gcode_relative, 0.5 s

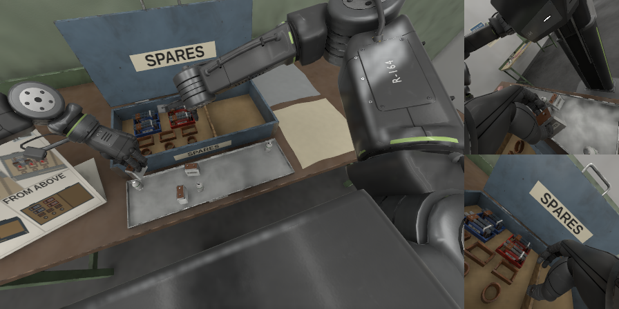R 541 -50 143, 10 0 -99, 99 -8 10, 39, tips 13 14 105, 20 65 105, 5 66 106, -8 34 55, -18 33 50. L 402 142 144, -3 -5 -100, 53 84 -6, 20, tips 13 -22 104, 20 -55 105, 5 -55 105, -9 -36 47, -18 -36 42. Base. Head -20 58. Camera 119 -23 539, 50 -18 -85, -34 -94 0

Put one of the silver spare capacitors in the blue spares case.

T1 G91 G1 X-14.3 Y-5.4 Z0.8 A0.2 B0.5 C-0.7 S39.5
T2 G91 G1 X18.9 Y5.0 Z9.6 A-0.4 B-0.1 C18.7 S5.3
